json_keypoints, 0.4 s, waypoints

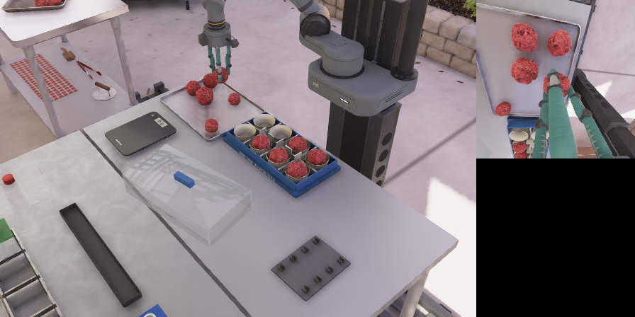R 297 -397 101, 0 1 -100, -65 -76 -1, 47. Base. Camera 1223 944 1092, -44 -60 -66, -78 62 -5
{"arm": {"points": [296.5, -397.7, 221.4, 318.4, -371.1, 101.6, 274.8, -422.6, 101.2]}, "base": [0.0, 0.0, 0.000]}

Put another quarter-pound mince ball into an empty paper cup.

{"arm": {"points": [301.0, -312.0, 221.4, 323.0, -285.6, 101.7, 279.5, -336.3, 101.2]}, "base": [0.1, 0.6, 0.000]}
